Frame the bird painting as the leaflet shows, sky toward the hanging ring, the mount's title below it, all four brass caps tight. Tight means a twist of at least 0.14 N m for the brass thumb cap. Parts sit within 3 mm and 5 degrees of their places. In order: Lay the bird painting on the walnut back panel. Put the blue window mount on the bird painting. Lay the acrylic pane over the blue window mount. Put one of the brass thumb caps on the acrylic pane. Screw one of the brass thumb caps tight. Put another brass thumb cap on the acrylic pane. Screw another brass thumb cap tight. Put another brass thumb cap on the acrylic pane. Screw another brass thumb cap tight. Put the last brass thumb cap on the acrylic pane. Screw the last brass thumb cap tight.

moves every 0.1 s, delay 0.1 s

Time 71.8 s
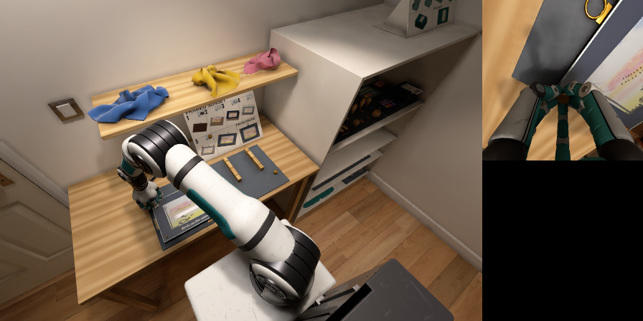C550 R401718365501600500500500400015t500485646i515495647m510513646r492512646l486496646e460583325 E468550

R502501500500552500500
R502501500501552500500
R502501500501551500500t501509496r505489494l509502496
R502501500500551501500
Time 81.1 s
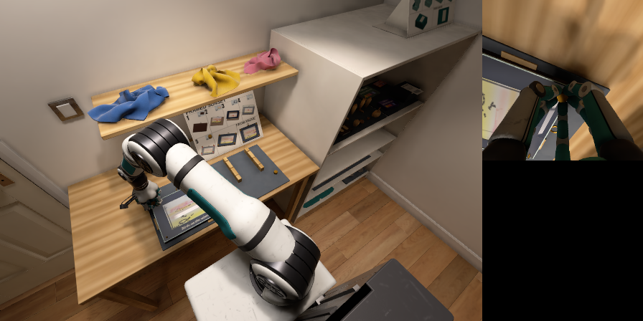C550 R401717365500600500518500598016t500484647i515495646m510512647r491513646l485495646e461582325 E468550

R501499500500551500500
R501499500500552500500
R501499500500552500500
R501499499500552500500
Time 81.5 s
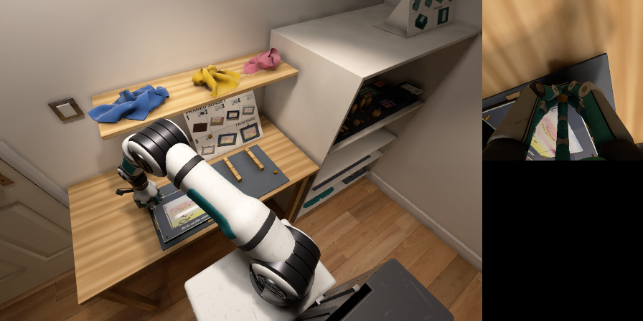C550 R401717365500600500583500556016t500484647i515495646m509512647r491513647l485495646e461582325 E468550

R502499499501551500500
R502499500501551500500
R501499500500552500500
R501499499500542501500
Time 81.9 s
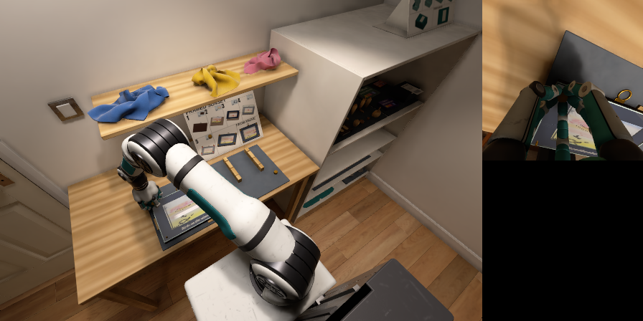C550 R401717365500600500598500481016t500484647i515495646m510513647r490513647l485495646e461582325 E468550

R501499499500521501500
hold
hold
Rt500507496i491504495m492492494r505491495l510503495
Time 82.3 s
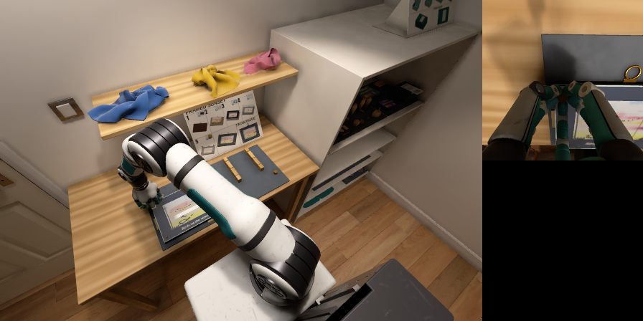C550 R401717365500600500593500463016t500485646i515495646m510513647r491513647l485495646e461582325 E468550

R501499500500498500500t500503499i497502498m497497498r502496498l504501498
R501499500500491500500t500499500i501500500m501500500r500501500l499500500
R501499499500482500500
R502499499500468500500t500499500i500499500m501500500r500501500l499500500
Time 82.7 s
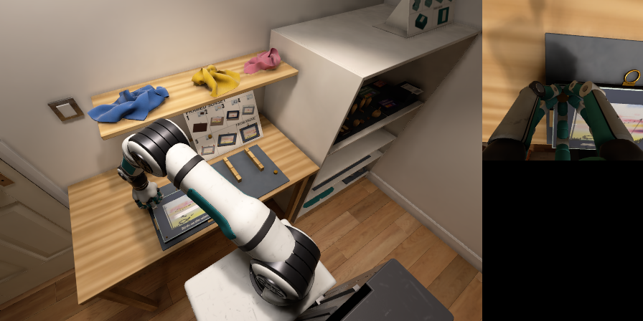C550 R401717365500600500597500477019t500483647i517495647m511514647r490514647l484494647e461582325 E468550

R502499500500455500500i500499500m500500499
R501499500500450500500t500498499i502499499m501502499r498502499l497499499
R501499500500449500500t500494499i505498499m504505499r497504499l495498499
R501499500500448500500i505498500m503504500r497504500l495499500
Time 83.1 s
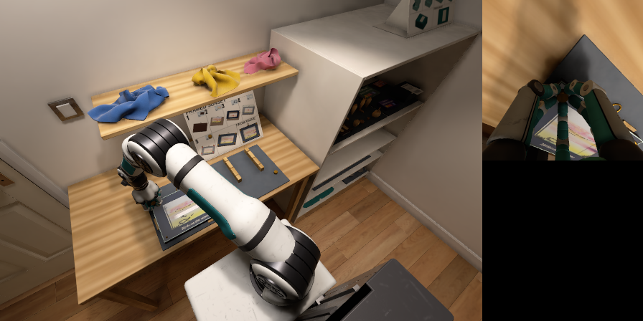C550 R401717365500600500588500548024t500480646i518494646m512516646r488516646l481493646e461582325 E468550

R501499500500448500500
R502499499500448500500l499500501
R502498500500449500500
R501498500499449500500
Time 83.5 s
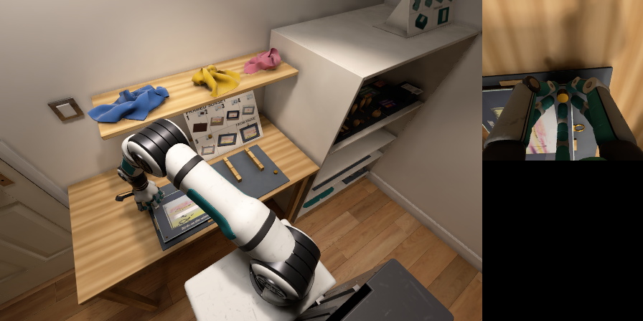C550 R401717365500600500528499596030t500476646i522492646m514518647r487519647l478493647e461582325 E468550

R501499500499448500500
R501499500500448501500
R501499500500449501500
R501499499500449500500
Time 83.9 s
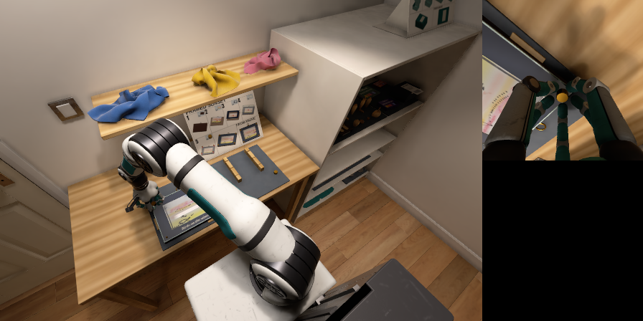C550 R401717365500600500451500587030t500476646i522492646m514518647r487519647l478493647e461582325 E468550

R501499499500448500500
R501498500500448500500
R502498500500448500500
R502499500500448500500
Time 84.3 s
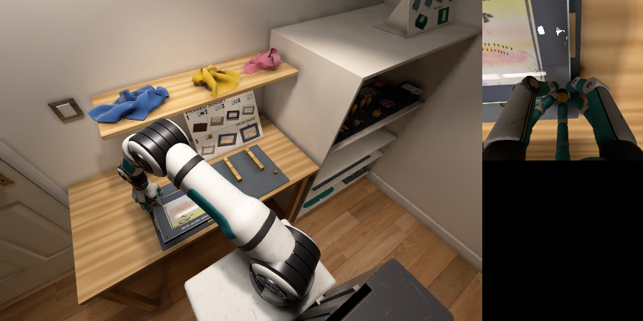C550 R401717365500600500403500525030t500476646i522492646m514518647r487519647l478493647e461582325 E468550

R501499500500449500500
R501499499500449500500
R501499499500448500500
R501498500500448500500
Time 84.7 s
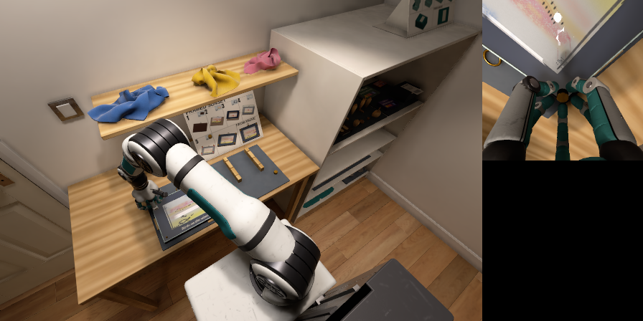C550 R401717365500600500414500449030t500476646i522492646m514518647r487519647l478493647e461582325 E468550

R501498500500449500500
R501499500500449501500
R501499499500448501500
R502499499500448500500
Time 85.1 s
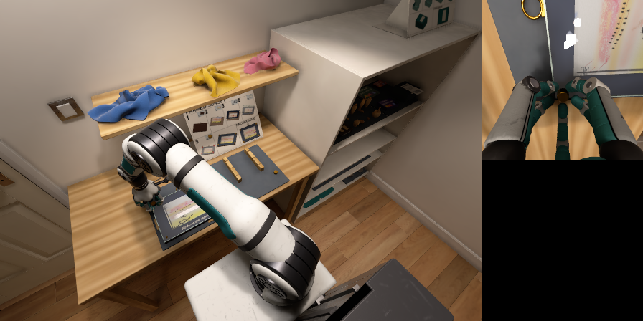C550 R401717365500600500476500403030t500476646i522492646m514518647r487519647l478493647e461582325 E468550

R502498500500449500500
R501499500500449500500
R501499500500448500500
R501499499500458501500
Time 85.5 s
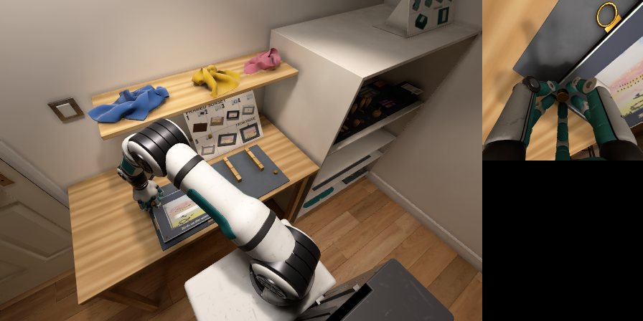C550 R401717365501600500553499415030t500476646i522492646m514518647r487519647l478493647e461582325 E468550

R501498500500479501500
hold
hold
R502499499i499501500m499499500r501499500l502501500
R502499499500501500500t500504501i496502500m497496500r503496500l505502500
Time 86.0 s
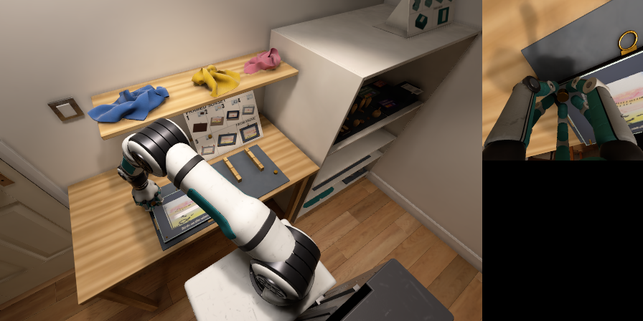C550 R401717365500600500567500426030t500476646i522492646m514518647r487519647l478493647e461582325 E468550

R501499499500502500500l505502500
R501499499500503500500t500505500i495502500m497496500r503496500l506502500
R501499500500508500500t500506500i495501500m497496500r503496500l506502500
R501499500500517500500t500506500i495501500m497496500r503496500l506502500
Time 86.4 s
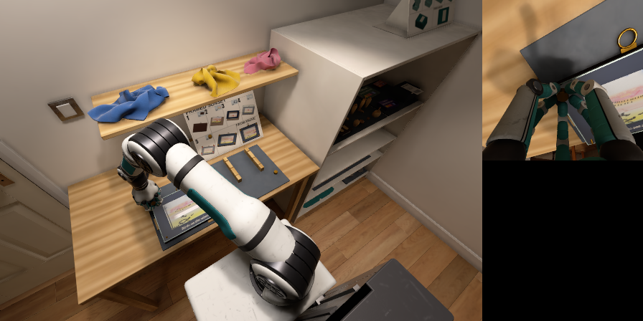C550 R401717365500600500564500423021t500481647i518494647m511514647r490515647l484495647e461582325 E468550

R502500500500532500500t500503500i500500499m499499500r503495500l501500499
R502500500500545500500t500503498i495502497m496495497r503495497l507501496
R502500499500551500500t500506496i490504495m493491494r505492494l512502493
R502500500500552500500t500509494i487505493m491489491r507489491l515504491
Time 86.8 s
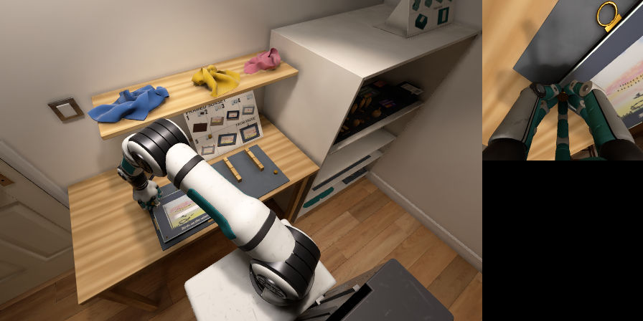C550 R401717365500600500515500401017t500483647i516494647m510513647r491513647l485496647e461582325 E468550

R502500500500551500500m491490493r507490493
R502499500500551500500m492490493l515503492
R502499499500552500500i489504494
R501499499500552500500
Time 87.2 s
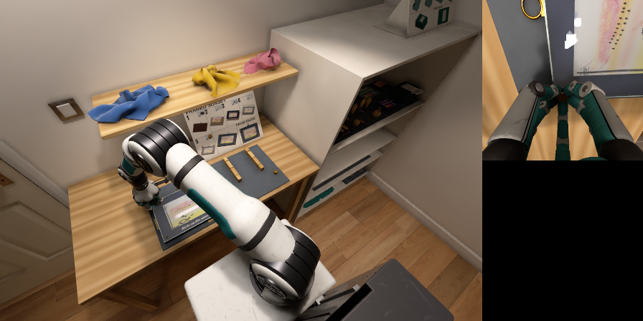C550 R401717365500600500440500420016t500484646i515495646m509513647r491513646l485496647e461582325 E468550

R501499499500552500500
R502499499500552500500
R502499499500551500500
R502499499500551500500
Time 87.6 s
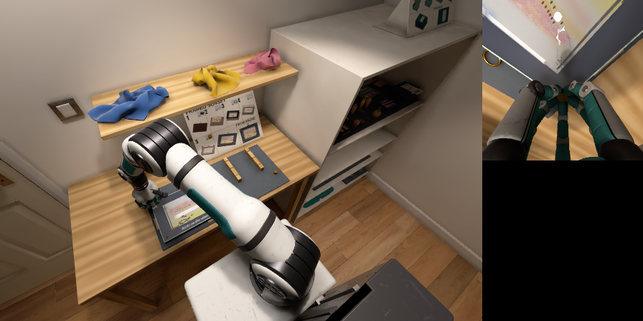C550 R401717365500600500401500487016t500484646i515495646m510513647r491513646l485496647e461582325 E468550

R502499499500552500500
R501499499500552500500
R501499499500551500500r506489493l515502492
R501499499500551500500
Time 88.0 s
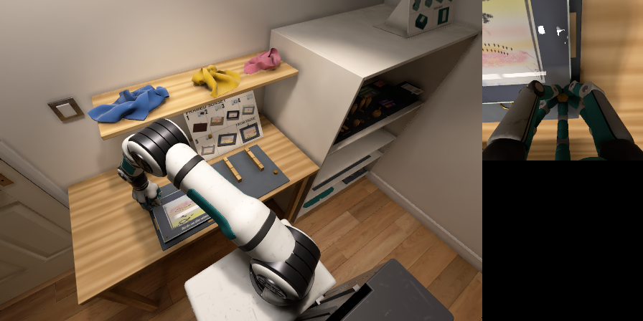C550 R401717365500600500421500561016t500484646i515495646m510513647r491513646l485496647e461582324 E468550

R501499499500552500500
R501499499500552501500
R501499499500552501500
R501499500500552500500
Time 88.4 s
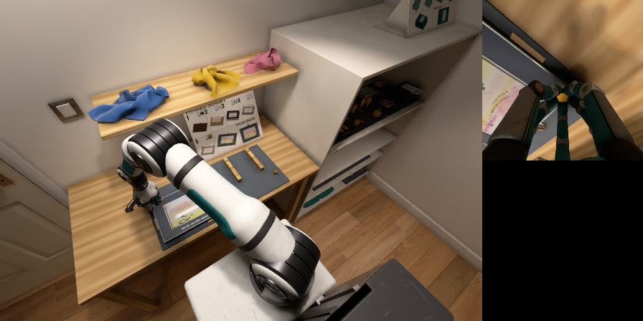C550 R401717365500600500488500599016t500484646i516496646m509513647r491513646l485495647e461582324 E468550

R501499500500551500500
R501499499500551501500
R501499499500552501500
R501499499500552500500i488502494
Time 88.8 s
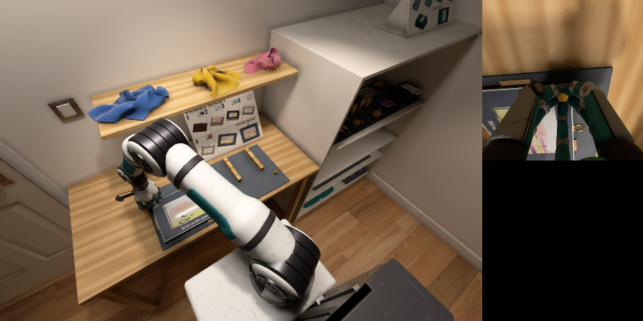C550 R401717365500600500562500578016t500484646i516496646m509513647r491512646l485495647e461582325 E468550

R501499500500551500500
R501499500500551500500
R501499500500552500500
R501499500500552500500
